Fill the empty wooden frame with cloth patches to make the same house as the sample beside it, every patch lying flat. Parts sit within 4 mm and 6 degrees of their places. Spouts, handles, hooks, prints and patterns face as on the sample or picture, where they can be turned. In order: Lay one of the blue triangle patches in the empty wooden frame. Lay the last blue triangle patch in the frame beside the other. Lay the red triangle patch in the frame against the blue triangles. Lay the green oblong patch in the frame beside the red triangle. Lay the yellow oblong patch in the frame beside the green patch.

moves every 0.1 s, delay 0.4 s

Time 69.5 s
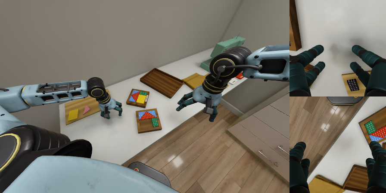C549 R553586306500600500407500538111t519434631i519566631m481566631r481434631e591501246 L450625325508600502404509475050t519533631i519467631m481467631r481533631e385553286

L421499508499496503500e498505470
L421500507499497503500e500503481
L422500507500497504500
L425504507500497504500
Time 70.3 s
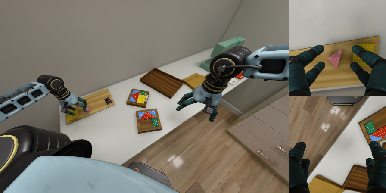C549 R553586306500600500407500538111t519434631i519566631m481566631r481434631e591501246 L396625331503600500405503468050t519533631i519467631m481467631r481533631e379558257

L496516499e500502505
L500506499e500501503
hold
hold
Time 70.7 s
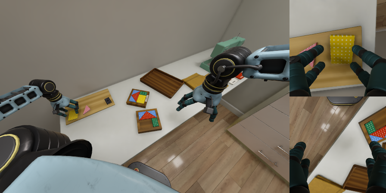C549 R553586306500600500407500538111t519434631i519566631m481566631r481434631e592501246 L381634333501600500406501466050t519533631i519467631m481467631r481533631e379557259

hold
hold
hold
L501499499
hold
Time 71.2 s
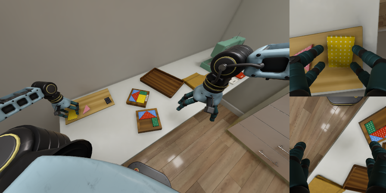C549 R553585306500600500407500538111t519434631i519566631m481566631r481434631e592501246 L380636333500600500406500466050t519533631i519467631m481467631r481533631e379557260

hold
L501502500
L500504501
L500507501
L500507500
L501506499
L500504499
L498502498
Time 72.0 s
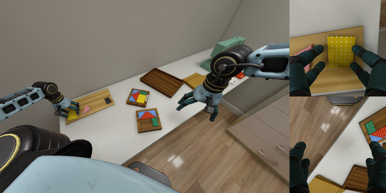C549 R553586306500600500407500538111t519434631i519566631m481566631r481434631e592501246 L381637333500600500406500466050t519533631i519467631m481467631r481533631e379557260

L496502498
L495502497
L494503497
L494503497r500501501
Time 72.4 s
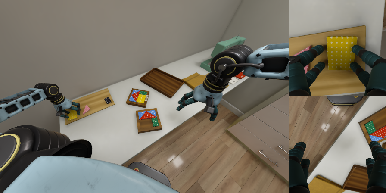C549 R553586306500600500407500538111t519434631i519566631m481566631r481434631e591501246 L381639333500600500406500465050t519533631i519467631m481467631r481533631e379557262

L495504497t499501500
Lr500501501
hold
hold
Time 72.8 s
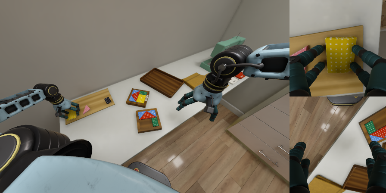C549 R553586306500600500407500538111t519434631i519566631m481566631r481434631e591501246 L379640333500600500406500465050t519533631i519467631m481467631r481533631e379557262

Li500505500m500505500
Lt501500500
Li500505500m500505500r500500499
Li500505500m500505500
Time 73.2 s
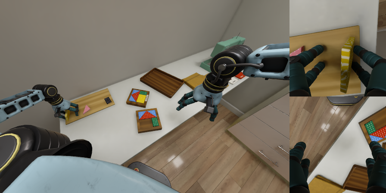C549 R553586306500600500407500538111t519434631i519566631m481566631r481434631e591501246 L377640333500600500406500465052t518535631i519467631m481467631r481535631e379557262

Li500505500m500505500
Li500505500m500505500
Li500505500m500505500
Li500505500m500505500
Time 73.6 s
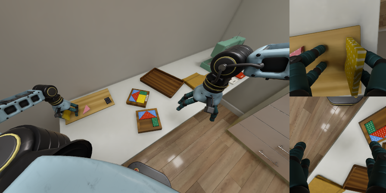C549 R553585306500600500407500538111t519434631i519566631m481566631r481434631e592501246 L378641332500600500406500465047t519534631i519471631m481471631r481534632e379557261

Li500505500m500505500
Li500505500m500505500
Li500505500m500505500
Li500505500m500505500
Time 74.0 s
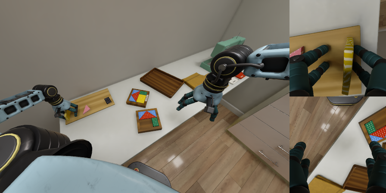C549 R553586306500600500407500538111t519434631i519566631m481566631r481434631e592501246 L378641332500600500406500466041t519534631i519476631m481476631r481535631e379557261

Li500505500m500505500
Li500505500m500505500
Li500505500m500505500
Li500505500m500505500
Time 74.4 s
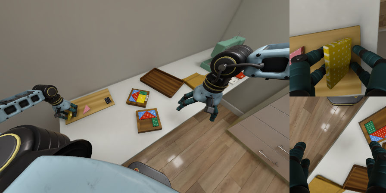C549 R553586306500600500407500538111t519434631i519566631m481566631r481434631e592501246 L378641332500600500406500466036t519534631i519482631m481482631r481535631e379557261

Li500505500m500505500
Li500505500m500505500
Li500505500m500505500
Lt500497500i500503499m500504499r500495500
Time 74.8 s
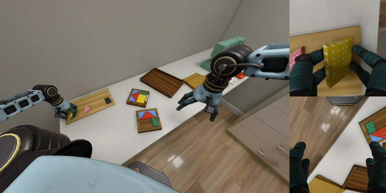C549 R553586306500600500407500538111t519434631i519566631m481566631r481434631e592501246 L378641332500600500406500466030t519534631i519488631m481488631r481535631e379557261

Lt500492499i500508496m500509496r500488499
Lt500495500i500501500m500501500r500495500
Lt500495500i500500501r500496500
Lt500496501r500496501
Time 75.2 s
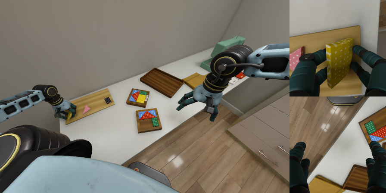C549 R553586306500600500407500538111t519434631i519566631m481566631r481434631e592501246 L378641332500600500406500466024t519534631i519494631m481493631r481535631e379557261

Lt500496500m500499501
Lt500495500r500496500
Lt500495500r500495500
Lt500495500r500495500
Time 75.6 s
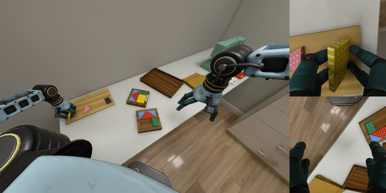C549 R553586306500600500407500538111t519434631i519566631m481566631r481434631e592501246 L378641332500600500406500466015t519528631i519497630m481497630r481527631e379557261

Lt500499499i500502499m500502499r500498499
Lt500496499i500509496m500509496r500493498
Lt500492497i500515492m500515492r500487495
Lt500490497i500515492m500516492r500484495
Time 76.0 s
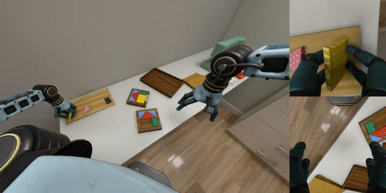C549 R553586306500600500407500538111t519434631i519566631m481566631r481434631e592501246 L378641332500600500406500466011t519523631i519496631m481496631r481523631e379557261

Li500512493m500512493r500484494
Lt500490497i500511494m500511494
hold
hold
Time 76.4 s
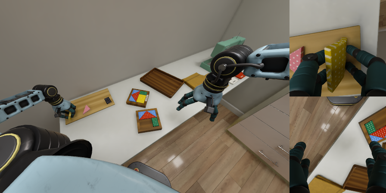C549 R553586306500600500407500538111t519434631i519566631m481566631r481434631e592501246 L378641332500600500406500466006t519522631i519499630m481499630r481522631e379557261

L500491499
L501481498
L506468498e500500489
L514461496500498500500e500499487
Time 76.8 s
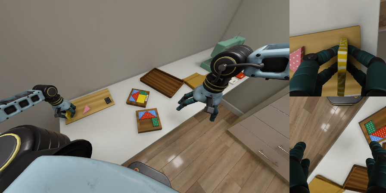C549 R553586306500600500407500538111t519434631i519566631m481566631r481434631e592501246 L378641332500600500406500466005t519521631i519499629m481500630r481521631e379557261

L531464494500490500500e500499488
L549474491500480500500e500499491
L564486490500474500500e500501498
L572495489500472500500e500501506
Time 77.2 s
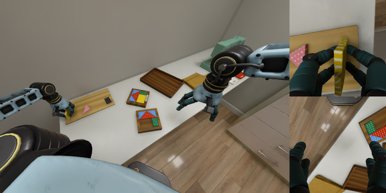C549 R553586306500600500407500538111t519434631i519566631m481566631r481434631e592501246 L378636332500600500406500466005t519521631i519499629m481500630r481521631e379557259

L575501487500472499500e500500513
L575503487500472499500e500500520
L575504487500472499500t500490496i500510495m500510495r500484494e501498530
L576504487500472499500e503499539
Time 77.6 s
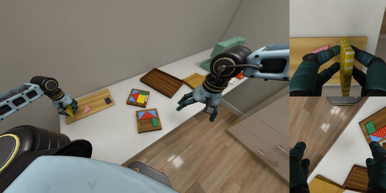C549 R553586306500600500407500538111t519434631i519566631m481566631r481434631e591501246 L393626330500600501414500448005t519521631i519499629m481500630r481521631e379557256

L576503487500472498500
L576503487500472498500
L576503486500472498500
L576504486500472499500
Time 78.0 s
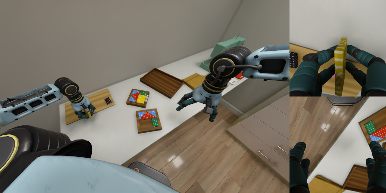C549 R553586306500600500407500538111t519434631i519566631m481566631r481434631e591501247 L418627326499600501437500423005t519521631i519499629m481500630r481521631e379557262

L576503486500472499500
L574503486500473499500e550486572
L567503487500475498500e553488560
L558502489500478498500
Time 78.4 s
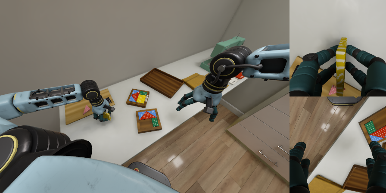C549 R553586306500600500407500538111t519434631i519566631m481566631r481434631e591501246 L445628322499600501466500406005t519521630i519499630m481499630r481521631e383555282

L544502491500483498500
L531501493500489499500
L517501495499494499500
L508500498
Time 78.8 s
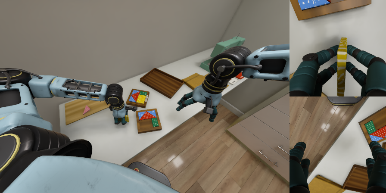C549 R553587306500600500407500538111t519434631i519566631m481566631r481434631e591501246 L470630318498600501498501400005t519521630i519499630m481499630r481521631e399550307

L502499499500499499500
hold
hold
L509501496
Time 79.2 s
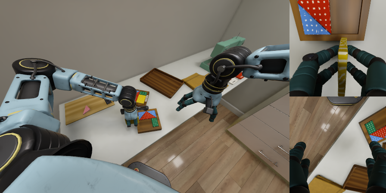C549 R553586306500600500407500538111t519434631i519566631m481566631r481434631e591501246 L482630316499600500515500401005t519521630i519499630m481499630r481521631e411549316

L518503492500501500500
L532505487
L540506484500501500500e544503520
L543506483e548502519
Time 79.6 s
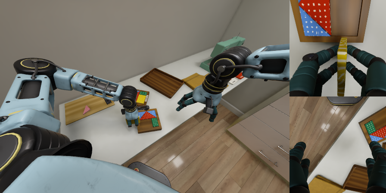C549 R553586306500600500407500538111t519434631i519566631m481566631r481434631e591501246 L483630316500600500516500401005t519521630i519499630m481499630r481521631e411549316

L538507484500501499500
L525510489
L513512494
L504509497
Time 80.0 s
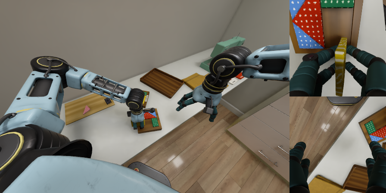C549 R553586306500600500407500538111t519434631i519566631m481566631r481434631e591501246 L492632312499600500515500401005t519521630i519499630m481499630r481521631e422550321

hold
L499501499
hold
Lm500509495r500483493
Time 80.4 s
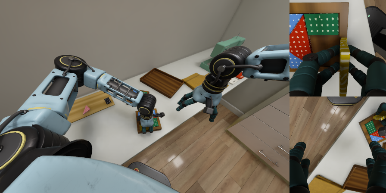C549 R553586306500600500407500538111t519434631i519566631m481566631r481434631e591501246 L502635308500600500514500401005t519521630i519499630m481499630r481521631e433552325

hold
hold
hold
Lm500512494r500485494
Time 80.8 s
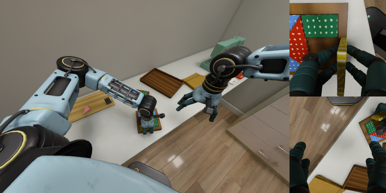C549 R553586306500600500407500538111t519434631i519566631m481566631r481434631e591501246 L503637308500600500514500401005t519521630i519499630m481499630r481521631e434553325

hold
L500500500
hold
hold
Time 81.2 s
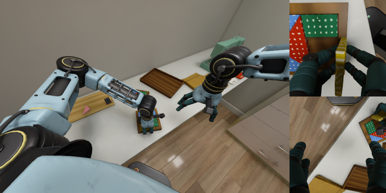C549 R553586306500600500407500538111t519434631i519566631m481566631r481434631e591501246 L503637308500600500514500401005t519521630i519499630m481498630r481520630e434553325

hold
Lt500495499i500505498m500506498r500492498
Lt500499500i500499500m500499500r500499500
Lt500502500i500498500m500498500r500502500
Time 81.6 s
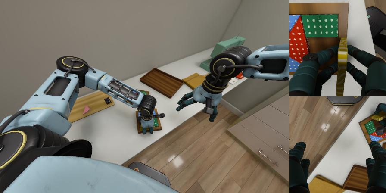C549 R553586306500600500407500538111t519434631i519566631m481566631r481434631e591501246 L503637309500600500514500401005t519521630i519499630m481498630r481520630e434553325

Lt500504500i500496500m500496500r500504500
Lt500511500i500484500m500484500r500511500
Lt500510500i500476500m500477500
Lt500504500i500480500m500481500r500505500
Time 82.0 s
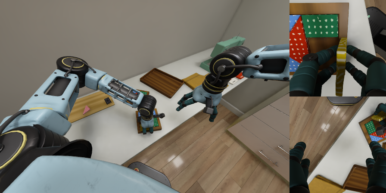C549 R553586306500600500407500538111t519434631i519566631m481566631r481434631e591501246 L503637309500600500514500401007t519521630i519498630m481497631r481521630e434553325

Lt500497501r500498501
L499496500502500501500i500495501
L499491501505499501500
L499488503507498501500r500499500
